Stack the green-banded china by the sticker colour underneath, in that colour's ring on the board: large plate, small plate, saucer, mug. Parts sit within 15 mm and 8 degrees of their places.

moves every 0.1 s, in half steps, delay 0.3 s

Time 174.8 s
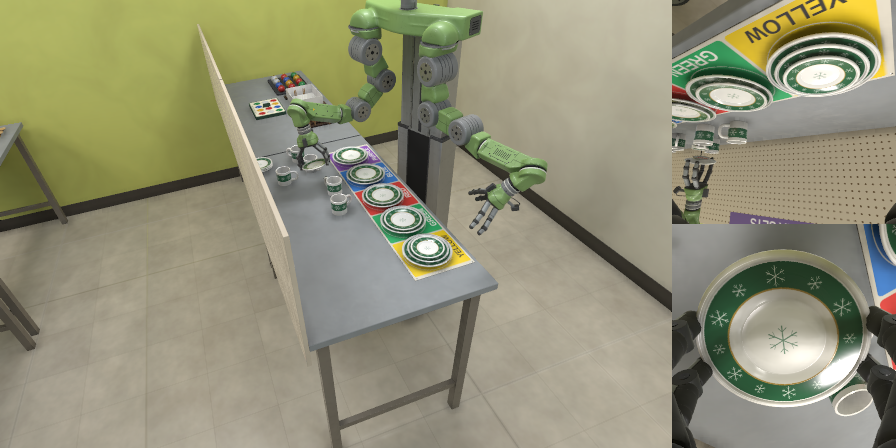C538 R465744674518597486597480489106t518438648i518560648m482560647r482439647e516704722 L609738558435574514479500402126t519601627i518398629m482398628r482602629e611684615

R600508458502480506500
R602508461502482506500
R604508463503482508500
R605508464503482508500
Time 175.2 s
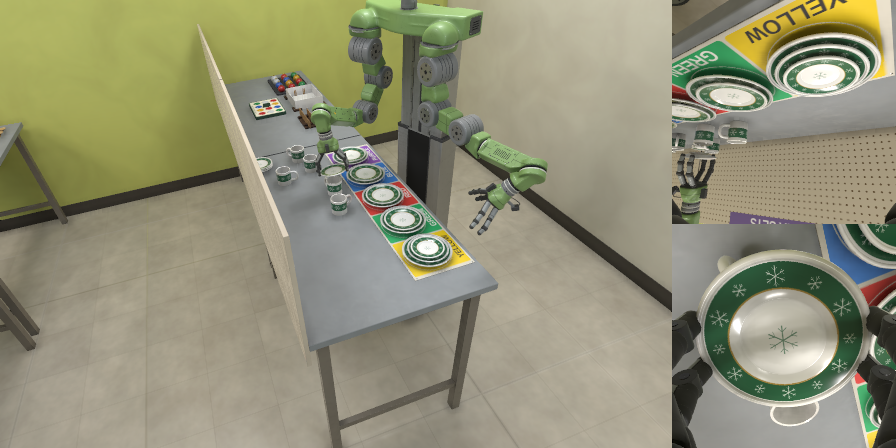C538 R486746662512599491599488503106t518438648i518560648m482560647r482439647e523708726 L609738558435574514479500402126t519601627i518398629m482398628r482602629e611684615

R604508467503482508500
R607508467505482507500
R604510467503482505500
R592528471503482505500
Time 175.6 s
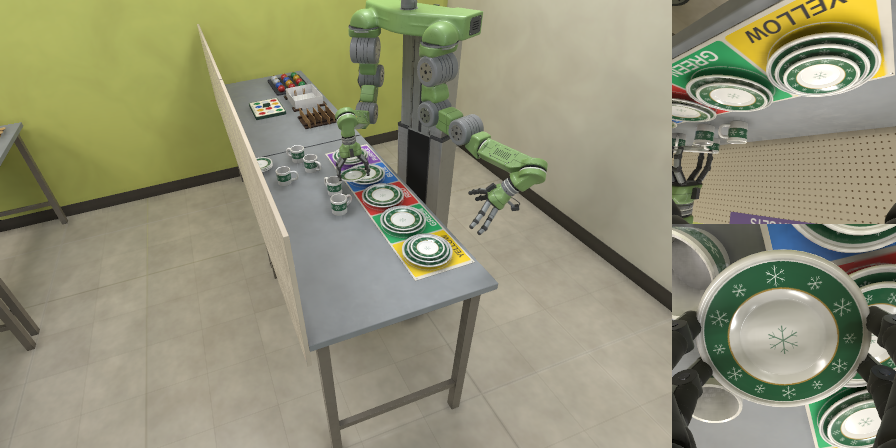C538 R508748654506600495599495516106t518438648i518560648m482560647r482439647e525710727 L609738558435574514479500402126t519601627i518398629m482398628r482602629e610684615

R577544477502486503500
R549554487501492502500
R523556494500496500500
R506548498
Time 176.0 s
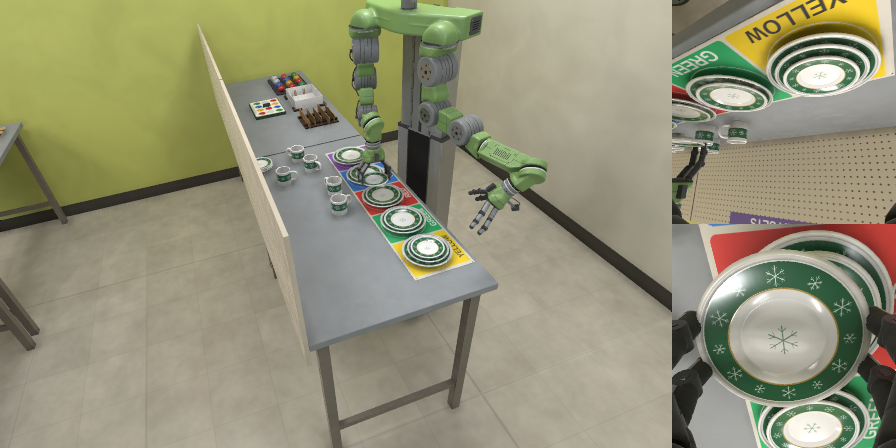C538 R532753646500600499595500531106t518438648i518560648m482560647r482439647e526713720 L609738558435574514479500402126t519601627i518398629m482398628r482602629e610684615

R500534500t500504501i500492502m500491502r500511502
R498518501t500501501i500497501m500497501r500504501
R498504501500500500500t500499500i500501500m500501500r500499500
Rt500499500i500501500m500501500r500499500
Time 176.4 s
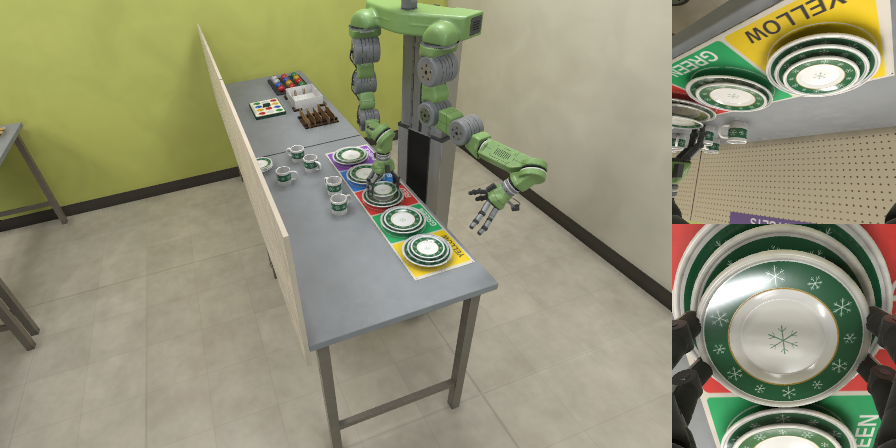C538 R537764644499600500594500533106t518438648i518560648m482560647r482439647e526716720 L609738558435574514479500402126t519601627i518398629m482398628r482602629e610684615

Rt500498500i500502500m500502500r500498500
Rt500498500i500502500m500502500r500498500
Rt500497500i500504500m500504500r500497500
Rt500497500m500504500
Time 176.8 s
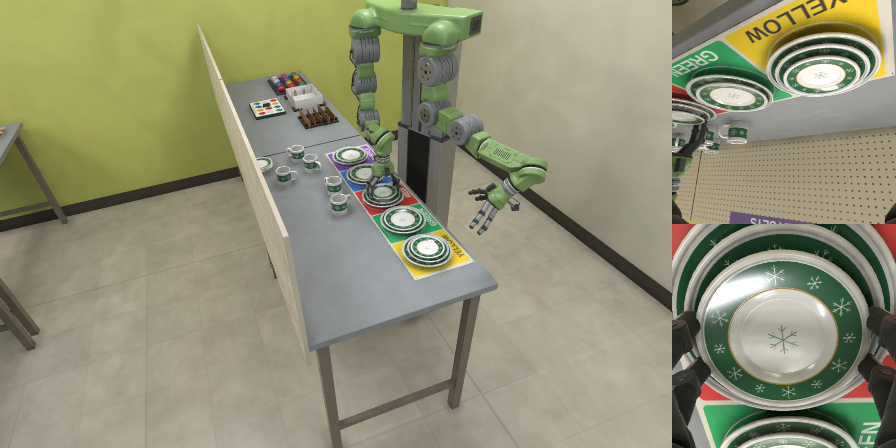C538 R537765644500600500594500533110t518436648i518562648m482562647r482437647e526716719 L609738558435574514479500402126t519601627i518398629m482398628r482602629e610684615

Ri500504500m500504500
Rt500498499m500502500
Rt500500499i500503500m500499500
Rt500501500
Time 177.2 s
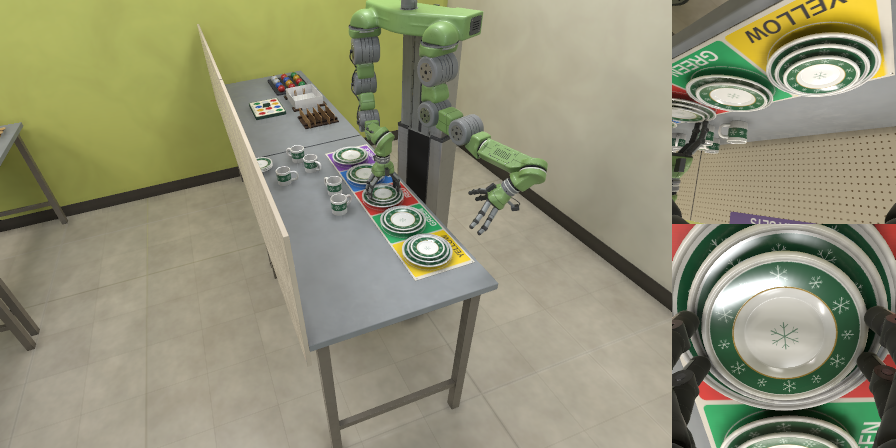C538 R537765644500600500594500533115t518433648i518564648m482565647r482434647e526716719 L609738558435574514479500402126t519601627i518398629m482398628r482602629e610684615

hold
hold
R500476503
R498450504
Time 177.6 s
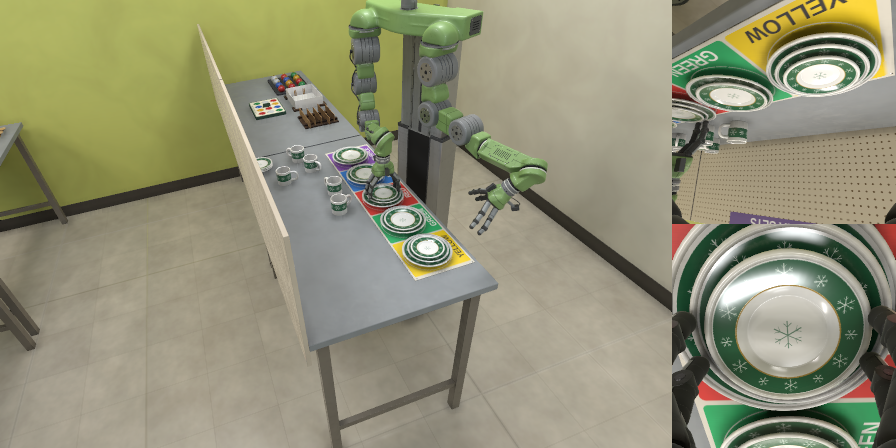C538 R537765644500600500594500533118t518432647i518566648m482566647r482433647e526716719 L609738558435574514479500402126t519601627i518398629m482398628r482602629e610684615

R486428508498502501500i500499499m500501500
R468420513500506500500t500496499i500503499m500505499r500496500
R439438524500512500500i500504499m500506499r500495500
R410464533500516500500i500505499
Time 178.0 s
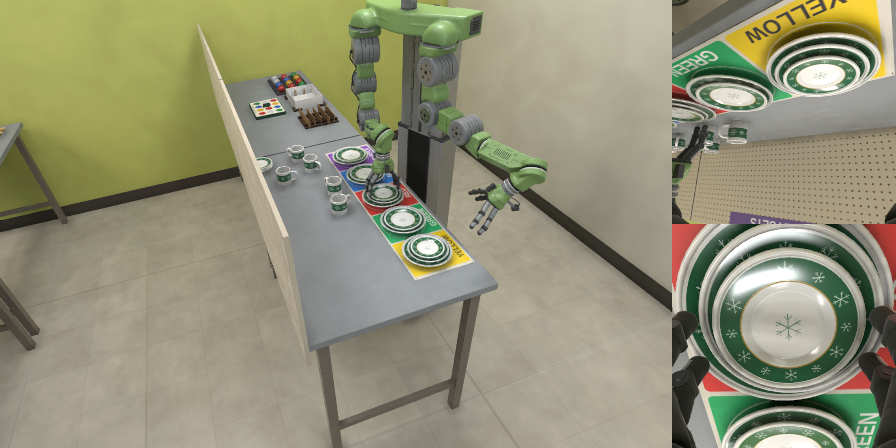C538 R536760644500600500594500533118t518433648i518567648m482565647r482433647e526715719 L609738558435574514479500402126t519601627i518398629m482398628r482602629e610684615

R396484537501518502500
R393496540501520502500t500499500
R393500540501520502500
R392500538501520502500
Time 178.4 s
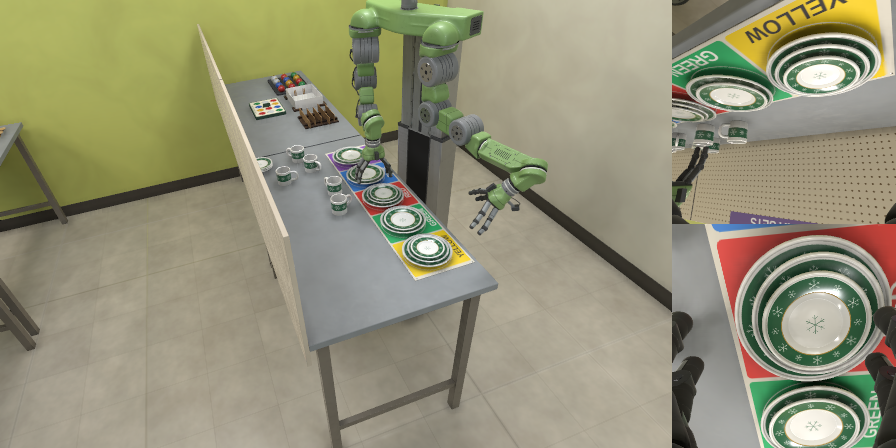C538 R524747649500600499597500526125t518429647i518570647m482571647r482429647e525710722 L609738558434574514479500402126t519601627i518398629m482398628r482602629e610684615

R392502538501520502500
R392502541501520502500
R392500541501520502500
R392500541500520503500
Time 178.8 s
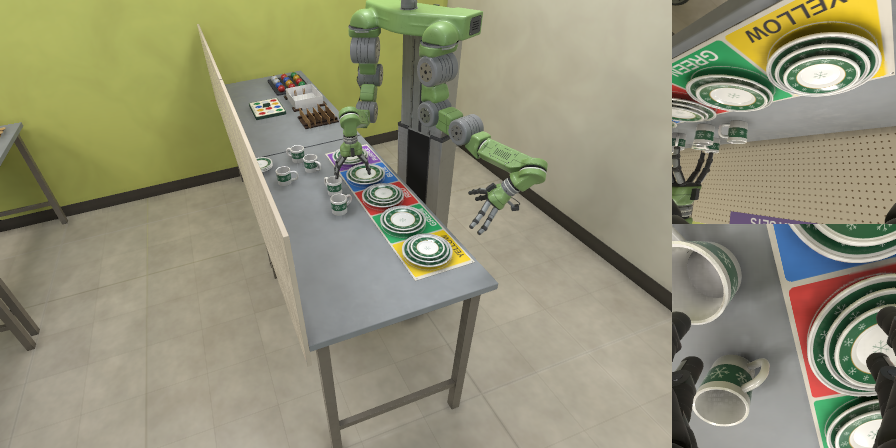C538 R501746657501600500599500511126t518428647i518571647m482571646r482428647e524709726 L609738558434574514479500402126t519601627i518398629m482398628r482602629e611684615

R394502544500520503500
R395502549501520502500
R397500552501520502500
R399500555501520502500
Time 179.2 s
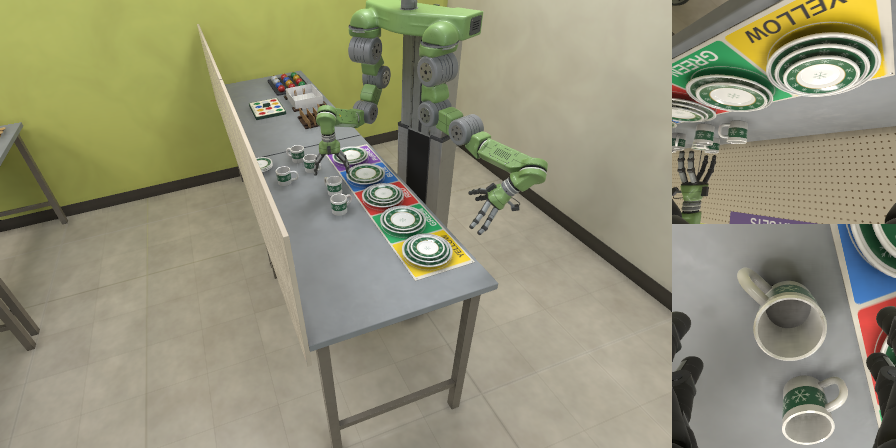C538 R479747665501600499600499497126t518428647i518571647m482571646r482428647e522708724 L609738558434574514479500402126t519601627i518398629m482398628r482602629e611684615

R400500559500520503500
R401500561500520503500
R405500566501520502500
R407500569501520502500
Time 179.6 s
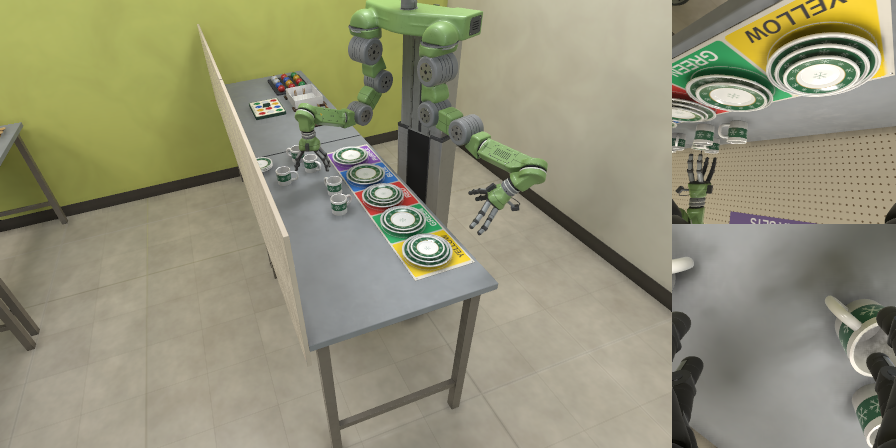C538 R457747676501600500598499482126t518428647i518571647m482571646r482428647e515707721 L609738558434574514479500402126t519601627i518398629m482398628r482602629e611684615

R408500571501520502500
R409502572501520502500
R410500574501520502500
R412500576500520503500
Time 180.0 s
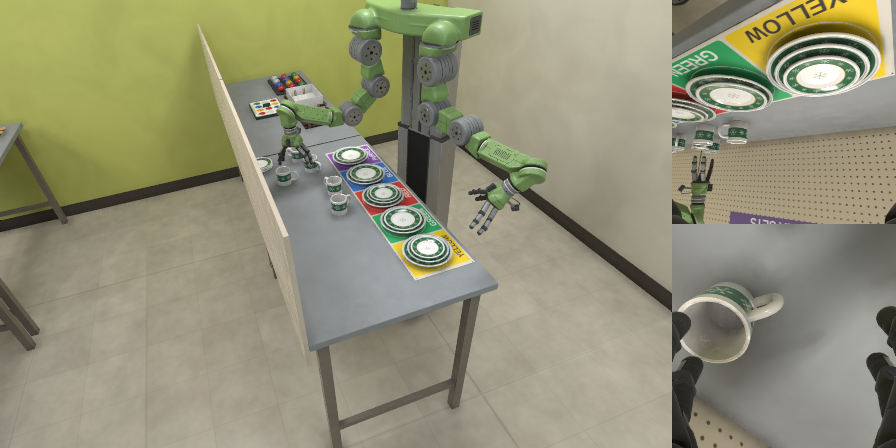C538 R434747691501600499594499466126t518428647i518571647m482571646r482428647e500705719 L609738558434574514479500402126t519601627i518398629m482398628r482602629e611684615

R412500576501520504500
R412500576502520503500
R412500573501520502500
R412502573500520503500
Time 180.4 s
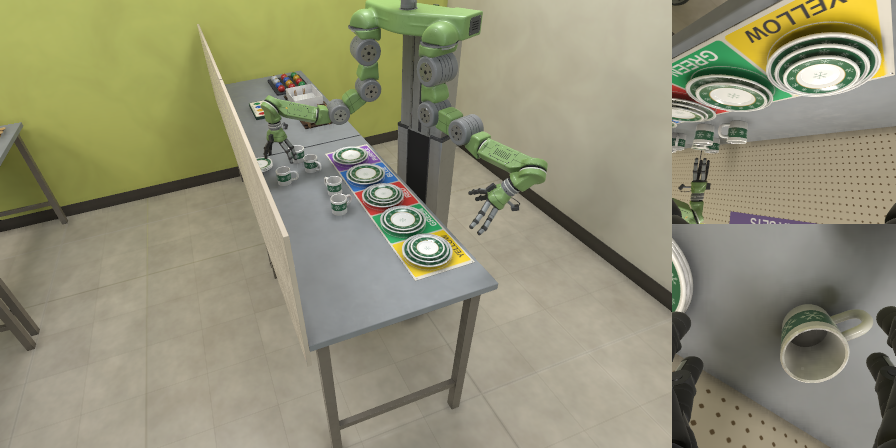C538 R417747704501600499589499454126t518428647i518571647m482571646r482428647e490703721 L609738558434574514479500402126t519601627i518398629m482398628r482602629e611684615

R417512569500518503500
R427526562501516502500
R451546542501512502500
R480558520
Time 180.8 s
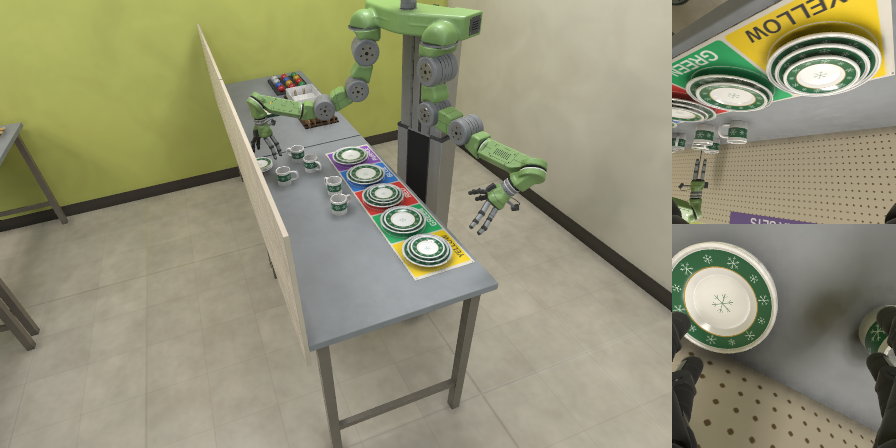C538 R399748720500600500581499442126t518428647i518571647m482571646r482428647e474698725 L609738558434574514479500402126t519601627i518398629m482398628r482602629e611684615

R496540505
R501512502
hold
hold
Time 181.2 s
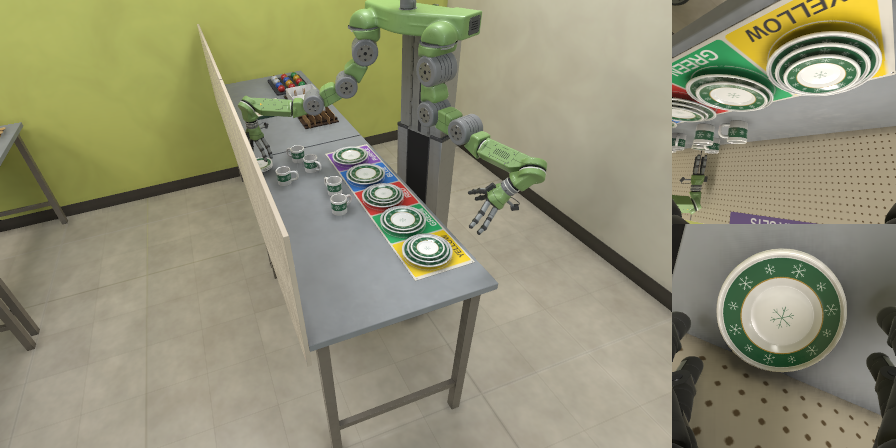C538 R388757729501600500576499435126t518428647i518571647m482571646r482428647e464694729 L608738558435574514479500402126t519601627i518398629m482398628r482602629e611684615

R500500500498514501500
R500502500500528500500
R500502500500534500500
R500500500500532500500
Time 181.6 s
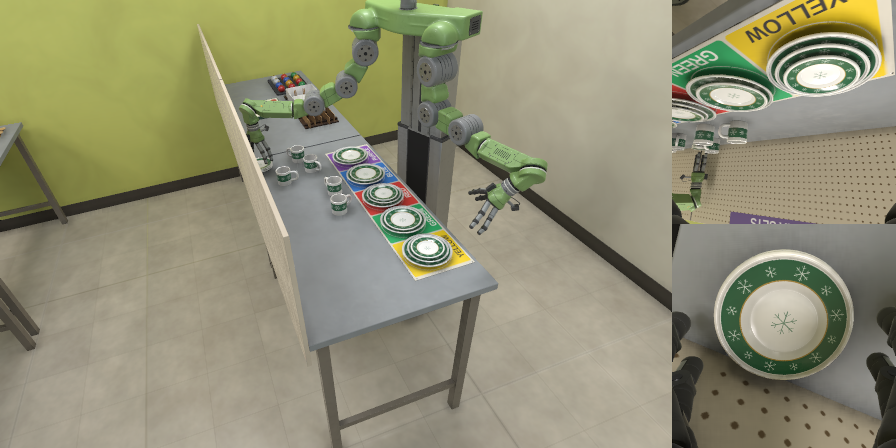C538 R388759729500600500575500434126t518428647i518571647m482571646r482428647e465694729 L609738558435574514479500402126t519601627i518398629m482398628r482602629e611684615

R501502502500532500500
R503506500500532500500
R503520500500524500500
R501534502500514500500e497492500 Le500502500
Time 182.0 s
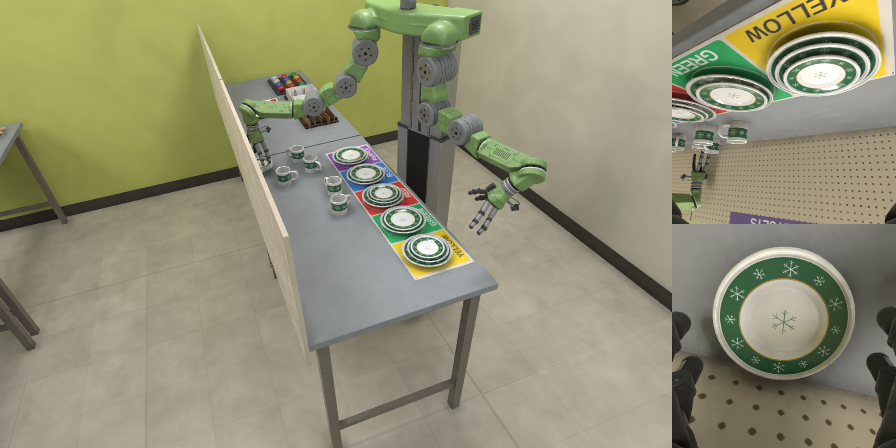C538 R387759728500600500560500420126t518428647i518571647m482571646r482428647e465695729 L608738558435574514479500402126t519601627i518398629m482398628r482602629e611684615

R501538502500508500500e497494500
R500528500e497500500
R503518500e500504500
Re500500500
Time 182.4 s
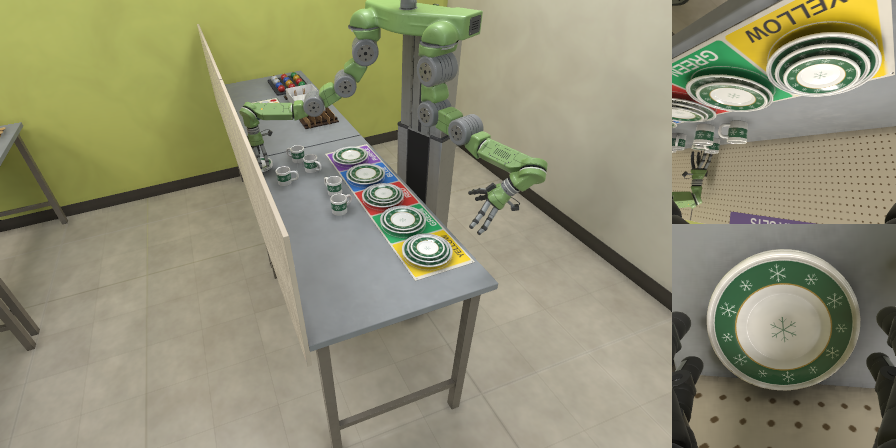C538 R388764728500600500544500410126t518428647i518571647m482571646r482428647e464694728 L609738558435574514479500402126t519601627i518398629m482398628r482602629e611684615

hold
Rt500503500i500497500m500497500r500503500
Rt500509500i500492500m500491500r500508500
Rt500512500i500488500m500488500r500512500
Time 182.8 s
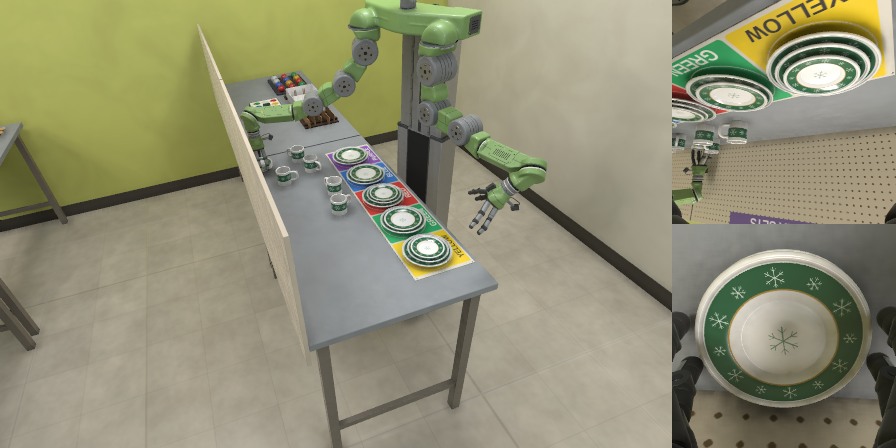C538 R388768728500600500543500410126t518428647i518571647m482571646r482428647e464694728 L608738558435574514479500402126t519601627i518398629m482398628r482602629e611684615

Rt500510500i500489500m500488500r500511500
Rt500505500i500489500m500494500r500511500
Rt500497501i500497501m500495501r500503501
Rt500502502i500492502m500489502r500509502
